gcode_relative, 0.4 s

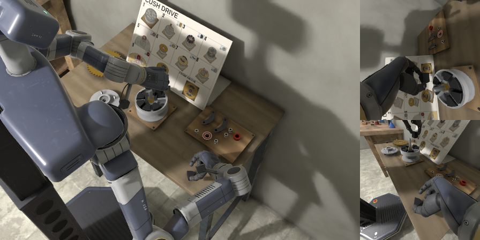R 316 -292 52, -38 38 -84, 70 72 1, 22, tips 15 21 124, 15 73 125, 6 44 74, -10 40 66, -21 39 59. L 422 -16 166, 38 35 -86, -65 76 2, 13, tips 15 -28 124, 15 -66 125, 7 -45 63, -10 -42 56, -22 -42 51. Base. Camera -115 -685 1226, 39 40 -83, 72 -69 0

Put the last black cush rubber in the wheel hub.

T1 G91 G1 X0.0 Y0.0 Z0.0 A0.0 B0.0 C0.0 S22.2
T2 G91 G1 X0.2 Y-0.1 Z-49.8 A0.0 B0.0 C0.0 S0.0
